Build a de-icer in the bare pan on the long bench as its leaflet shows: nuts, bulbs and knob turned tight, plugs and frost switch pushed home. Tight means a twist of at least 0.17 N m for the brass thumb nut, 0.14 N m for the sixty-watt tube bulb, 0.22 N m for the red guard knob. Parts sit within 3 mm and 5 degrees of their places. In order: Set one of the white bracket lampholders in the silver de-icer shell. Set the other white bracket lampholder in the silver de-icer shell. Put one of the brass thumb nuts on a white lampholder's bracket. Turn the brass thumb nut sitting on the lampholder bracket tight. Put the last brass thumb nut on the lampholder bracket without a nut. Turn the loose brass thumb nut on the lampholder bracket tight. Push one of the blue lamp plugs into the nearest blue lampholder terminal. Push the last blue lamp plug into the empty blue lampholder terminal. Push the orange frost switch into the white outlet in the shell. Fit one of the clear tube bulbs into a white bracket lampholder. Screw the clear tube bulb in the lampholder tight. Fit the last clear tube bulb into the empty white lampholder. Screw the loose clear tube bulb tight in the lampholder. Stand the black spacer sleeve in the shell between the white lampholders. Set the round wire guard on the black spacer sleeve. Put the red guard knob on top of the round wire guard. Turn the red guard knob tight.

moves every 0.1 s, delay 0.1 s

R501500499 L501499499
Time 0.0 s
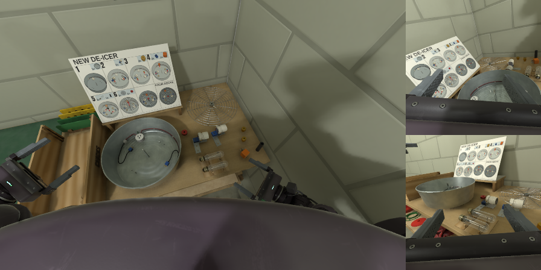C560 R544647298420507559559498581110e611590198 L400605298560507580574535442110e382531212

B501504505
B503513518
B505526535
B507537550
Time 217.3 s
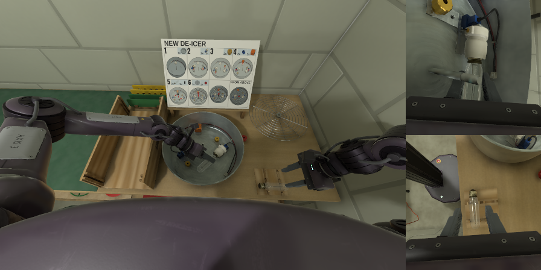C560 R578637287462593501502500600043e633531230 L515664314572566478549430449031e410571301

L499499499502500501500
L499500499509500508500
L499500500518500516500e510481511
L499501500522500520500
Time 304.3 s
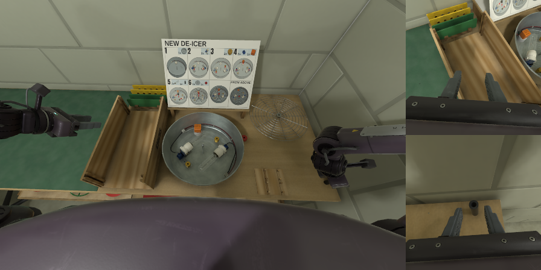C560 R638652293566575499499500400040e626537274 L407613331533577555585500448043e380525225

R500499499
hold
hold
R501500499 L501499499
R502500499
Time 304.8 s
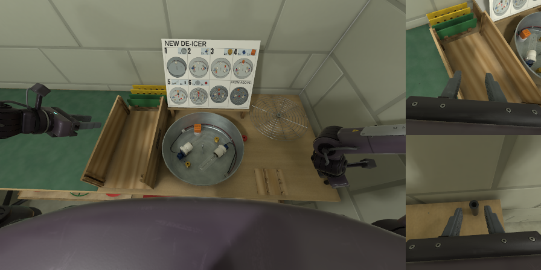C560 R638652293566575499499500400040e626537274 L407613331533577555585500448043e380525225

hold
L501499499
hold
R502502499500499501500
R510513498500497504500
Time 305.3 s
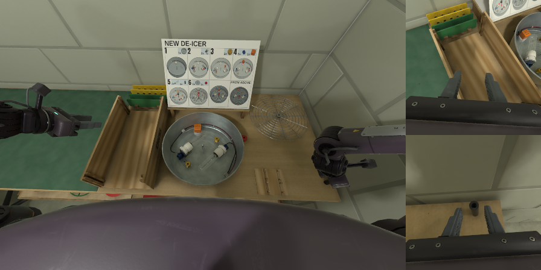C560 R638652293566575500500500400040e626537273 L408612331533577555585500448043e380525225

R517523497500496506500
R516523497501497504500
R510517499
R504509500
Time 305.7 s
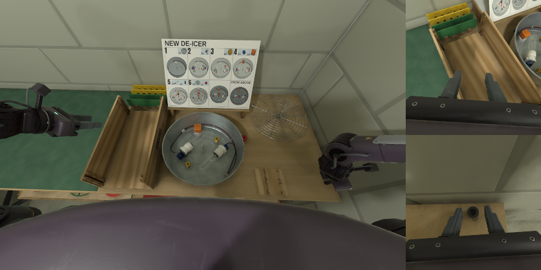C560 R644661292562579503504500400040e629540268 L408612331533577555585500447043e380525225

hold
hold
hold
R500499498500500500460
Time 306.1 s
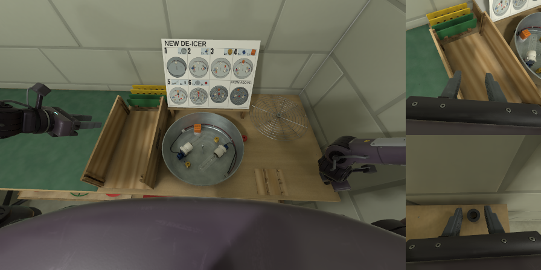C560 R645662293562579503504500400040e629540268 L408613331534577555585500448043e380525224

hold
hold
hold
hold
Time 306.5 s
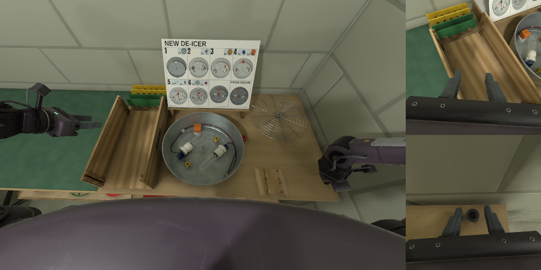C560 R644662293562579503504500400038e629540268 L408612331533577555585500448043e380525225

hold
hold
hold
hold
hold
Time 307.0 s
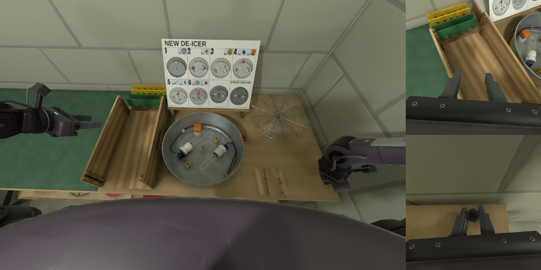C560 R644662293562579503504500400019e629540268 L408612331533577555585500448043e380525225

R491490500
R481480502499497501500
R473475508496489505500
R468475515494479509500
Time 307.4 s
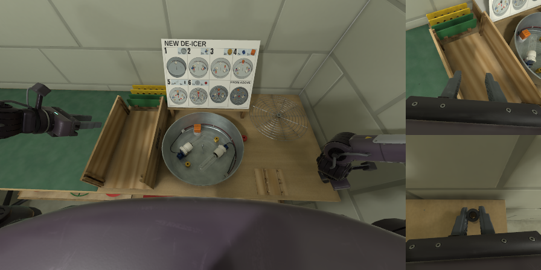C560 R637655295558581505512498401019e629536265 L408612331533577555585500448043e380525224

R463475521493471511500
R460475525494467512500e497471483
R459475526496464511500
R458474527498462509500
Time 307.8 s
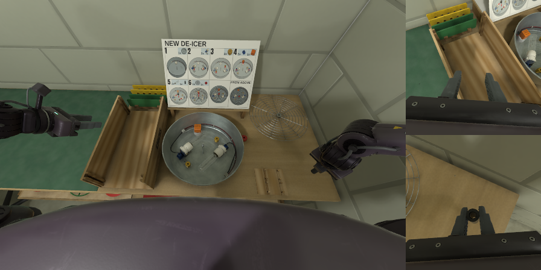C560 R619644306537590522559495419019e629523257 L408613332534577555585500448043e380525225

R458473526500462507500
R458473526503463506500
R458473526505463504500e493482488
R459472526508462502500e494486489
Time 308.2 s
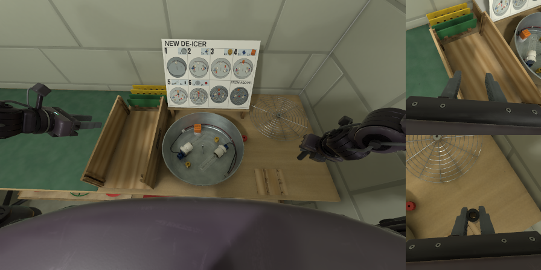C560 R600632317512591539593503464019e626514250 L408613332534577555585500448043e380525225

R459472526510463501500e497491489
R460472525512465500500e499496491
R465475522512470499500e500499494
R472480518511476499500e501502497
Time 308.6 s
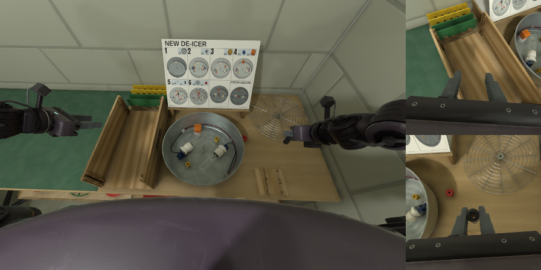C560 R583620328488584553598504517019e625511246 L408613332534577555585500448043e380525225

R481486512509484499500e502503499
R489491507506491499500
R496496502503496500500
R500499499
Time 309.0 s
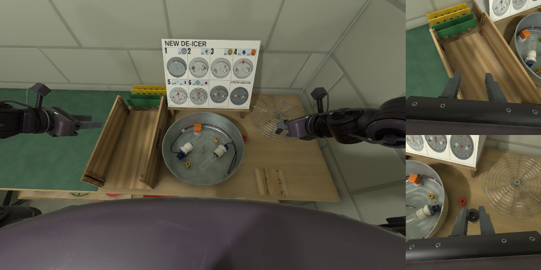C560 R577616332479579558594500534019e625511246 L408613332534577555585500448043e380525225

hold
R500499499500500500500
hold
hold
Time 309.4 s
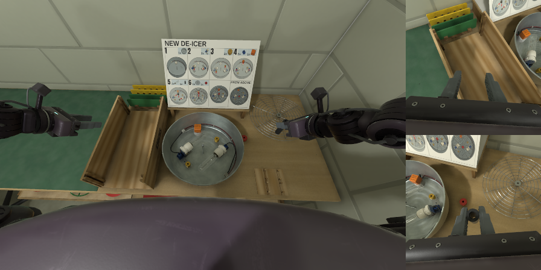C560 R576616332479579558594500534019e626511246 L408612332534577555585500448043e380525225

Re508514494
Re516528487
R502500498e517533486
Re514532488
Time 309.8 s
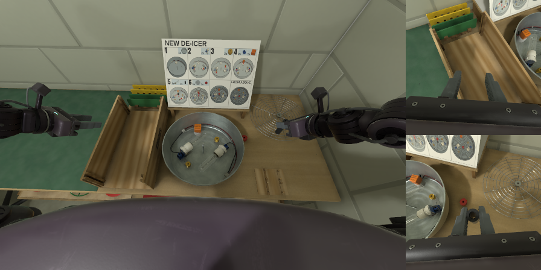C560 R577616332479579558594500534019e631521241 L408612331534577555585500447043e380525225

Re512532490
Re509529492
Re507527493
Re505525495
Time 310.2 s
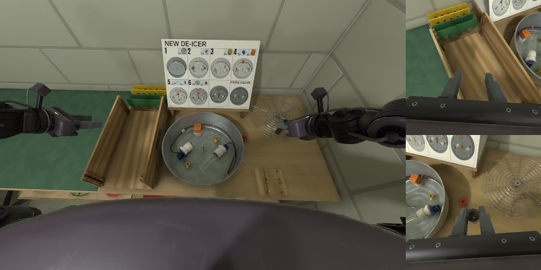C560 R577616332479579558594500534019e635533237 L408613332534577555585500448043e380525225

Re504521496
Re503517497
Re502515498
hold
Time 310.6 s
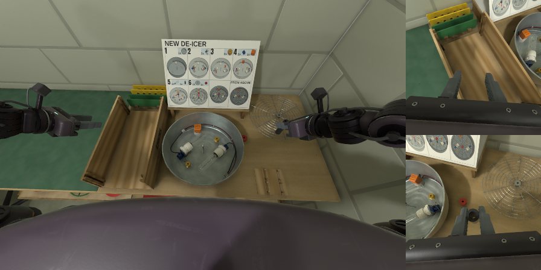C560 R577616332479579558594500534019e636540235 L408613332534577555585500448043e380525225

Re501511500
hold
Re501509500
hold
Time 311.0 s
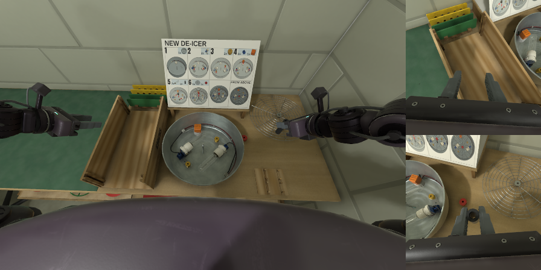C560 R577616332479579558594500534019e636543234 L408612332534577555585500448043e380525225

Re501508501
hold
Re501508500 Le499500501
hold
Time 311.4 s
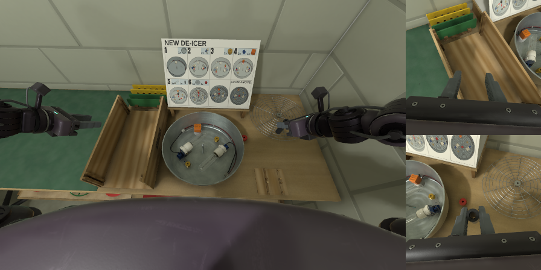C560 R577616332479579558594500534019e636546234 L408612332534577555585500448043e380525225

hold
Re500507501 Le499502501
R500499499
hold
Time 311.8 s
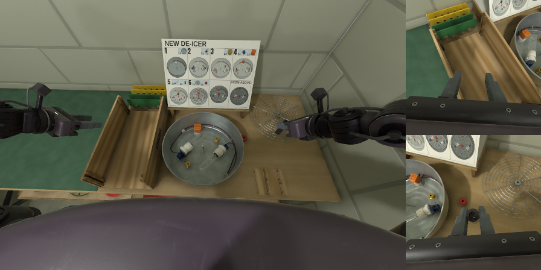C560 R577616332479579558594500534019e637548233 L408613332534577555585500448043e380525225

Re500505501 Le499501500
hold
hold
Re500506501 Le499501500
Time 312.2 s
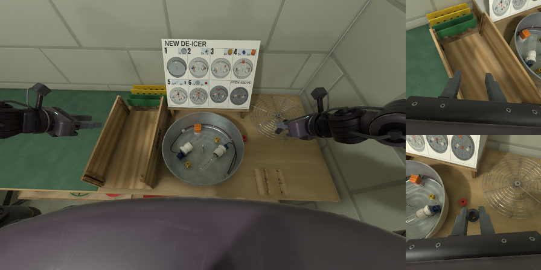C560 R577616332479579558594500534019e637550233 L408613332533577555585500448043e380525225

hold
hold
R483504497500501500500
R465507496
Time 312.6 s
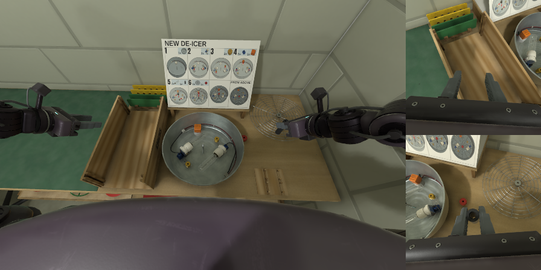C560 R574617332479579558594500533019e636551236 L408612332533577555585500448043e379525225

R458508496500502500500
R458508497500502500500e495494549
R459508496500502500500
R461507496
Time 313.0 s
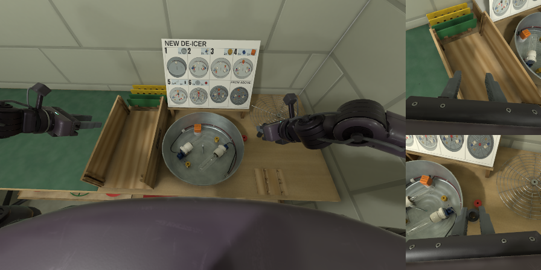C560 R555621331481579559595500531019e634549256 L408613332533577555585500448043e380525224

R460509495500501500500
R460508496500502500500
R459508496500502500500
R460508496500502500500e458499556
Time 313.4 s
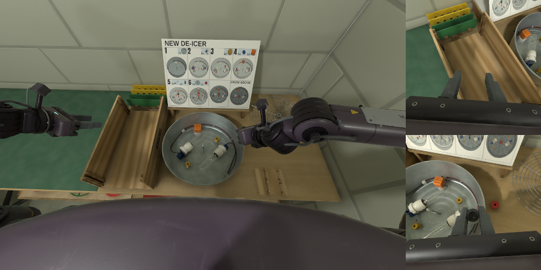C560 R537625329483579559596500528019e622548281 L408612331533577555585500448043e380525224

R460508496500502500500e452500552
R460508495500502500500e447502546
R460508495500502500500e443501540
R462508495500502500500e444502532
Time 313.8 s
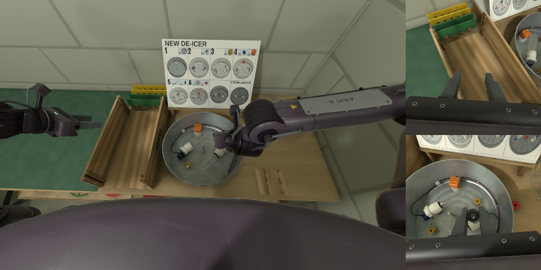C560 R519629328484579559597500526019e599549302 L408613331534577555585500448043e380525224

R467507495e453504521
R474505496500501500500e461499514
R483503497
R491501498
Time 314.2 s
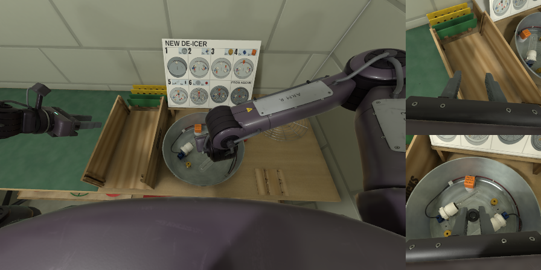C560 R507632327486579560597499524019e582549309 L408613331534577555585500448043e381525224

R496500498500501501500
hold
hold
hold
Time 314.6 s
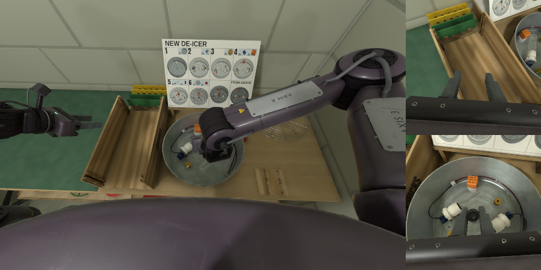C560 R506632326486579560597500523019e580549310 L408613331534577555585500448043e380525224

hold
hold
R502500499
hold
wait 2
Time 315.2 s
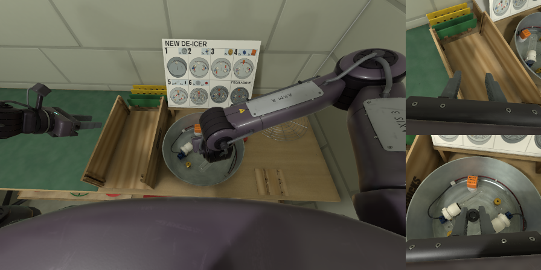C560 R506632326486579560597500523019e581550310 L408613331534577555585500448043e380525224

R499507505
R497514510
R499510507
hold
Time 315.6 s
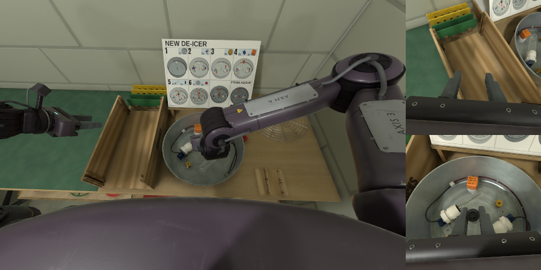C560 R505636330486579560597500523019e581552309 L408613331534577555585500448043e380525224

hold
R501499498
hold
R500500499
